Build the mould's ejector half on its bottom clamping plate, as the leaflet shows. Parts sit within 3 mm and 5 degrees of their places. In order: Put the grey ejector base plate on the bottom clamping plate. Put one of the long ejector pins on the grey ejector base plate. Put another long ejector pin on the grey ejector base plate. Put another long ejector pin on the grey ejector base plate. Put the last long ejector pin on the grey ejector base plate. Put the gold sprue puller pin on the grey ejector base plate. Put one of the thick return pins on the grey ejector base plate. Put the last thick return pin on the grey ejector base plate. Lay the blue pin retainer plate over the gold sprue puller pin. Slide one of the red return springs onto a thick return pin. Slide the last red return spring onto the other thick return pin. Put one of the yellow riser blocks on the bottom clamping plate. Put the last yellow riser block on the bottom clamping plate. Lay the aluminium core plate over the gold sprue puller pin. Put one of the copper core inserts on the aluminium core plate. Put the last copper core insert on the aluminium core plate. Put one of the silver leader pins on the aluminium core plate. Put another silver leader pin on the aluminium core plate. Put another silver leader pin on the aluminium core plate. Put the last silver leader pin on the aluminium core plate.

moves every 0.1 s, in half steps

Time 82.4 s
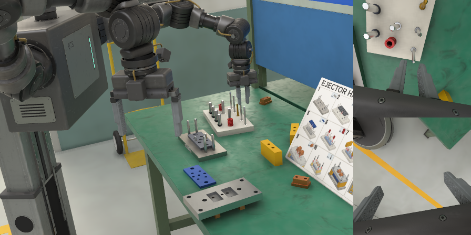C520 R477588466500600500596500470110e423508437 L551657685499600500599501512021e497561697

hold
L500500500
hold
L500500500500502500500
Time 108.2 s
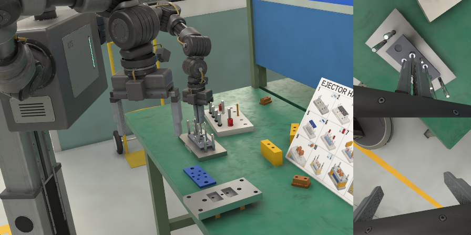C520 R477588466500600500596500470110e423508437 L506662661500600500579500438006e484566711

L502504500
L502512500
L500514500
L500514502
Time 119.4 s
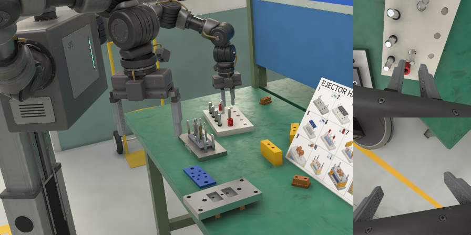C520 R477588466500600500596500470110e423508437 L537661697500600500599500512025e485562710

L502522500
L500542500
L500554500
L500548500
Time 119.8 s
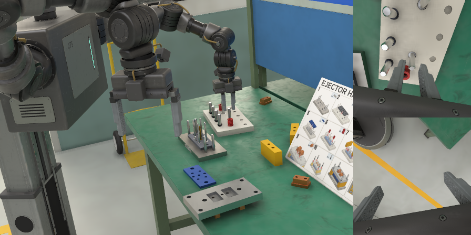C520 R477588466500600500596500470110e423508437 L537667697500600500599500512025e486566709

L500530500
hold
L500500500
L498500498500500500482
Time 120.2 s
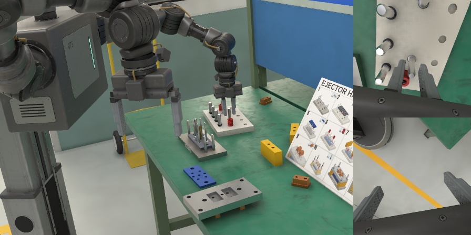C520 R477588466500600500596500470110e423508437 L537671697500600500599500512025e487568708

hold
L500500500
hold
hold
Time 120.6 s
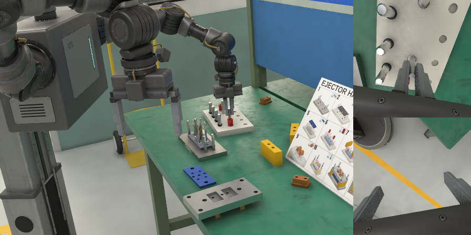C520 R477588466500600500596500470110e423508437 L537671697500600500599500512011e487568708

hold
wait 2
L500474498
L497448492
L486428470
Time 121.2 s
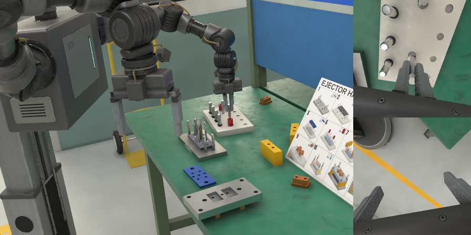C520 R477588466500600500596500470110e423508437 L537665696500600500599500512011e486566709

L469430445
L459438420e488468512
L453452409e496476503
L452460403e505480493
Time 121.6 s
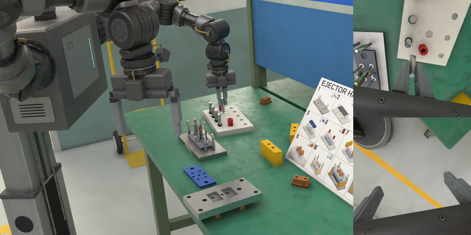C520 R477587466500600500596500470110e423508437 L529654681501600500599499512011e483560712

L451462399e514480487
L451462399
L449462402
L449464402e536472461
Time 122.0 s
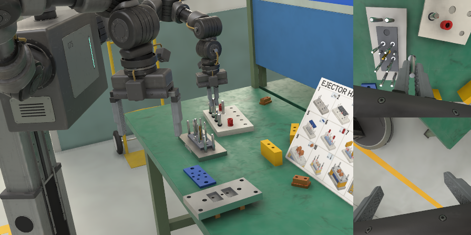C520 R477588466500600500596500470110e423508437 L519647662500600500599500512011e487556709

L451470401e541466456
L457502412e544486451
L465540429e542520452
L472578448e538546454
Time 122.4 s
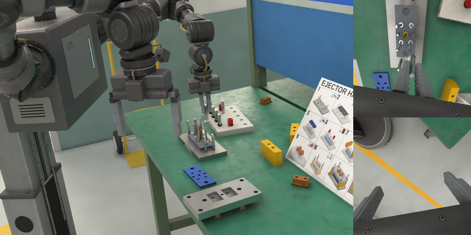C520 R477588466500600500596500470110e423508437 L511649645500600500599500512011e495554699

L481596463
L488592478
L493572485e509560482
L497538492
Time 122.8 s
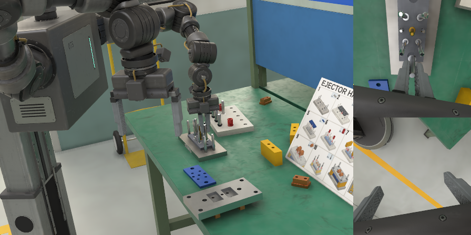C520 R477588466500600500596500470110e423508437 L509665641500600500599500512011e499565693

hold
hold
hold
hold
L498506500
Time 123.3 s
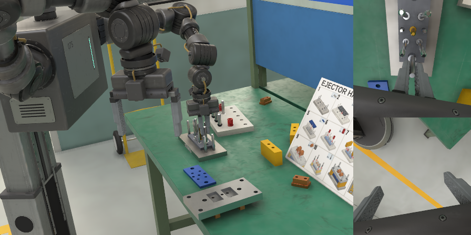C520 R477588466500600500596500470110e423508437 L509666641500600500599500512011e499567693

L498512500
L498516500
L500512500
L500508500
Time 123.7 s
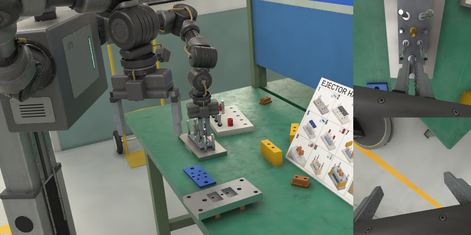C520 R477588466500600500596500470110e423508437 L509668641500600500599500512011e499569693

hold
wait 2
L500500500500500500511
hold
hold
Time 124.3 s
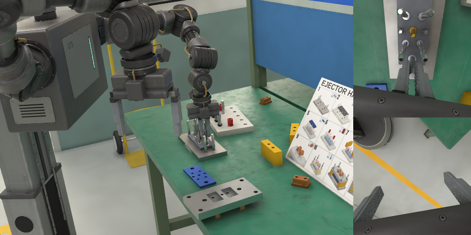C520 R477588466500600500596500470110e423508437 L509669641500600500599500512013e499569693

hold
hold
hold
L500484500
L500458500
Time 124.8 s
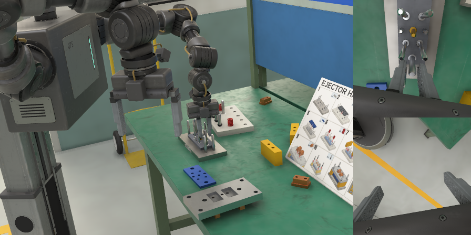C520 R477588466500600500596500470110e423508437 L509667641500600500599500512022e499569693

L500426502
L505400503
L524414518e488440521
L557454542e484462521
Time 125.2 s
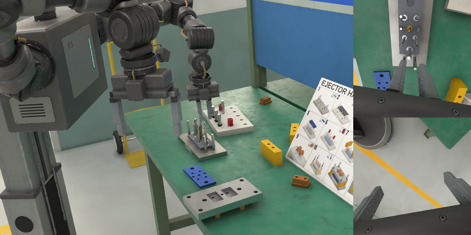C520 R477588466500600500596500470110e423508437 L512651643500600500599500512022e498559696

L583496562
L597512572
L595514574
L591514575
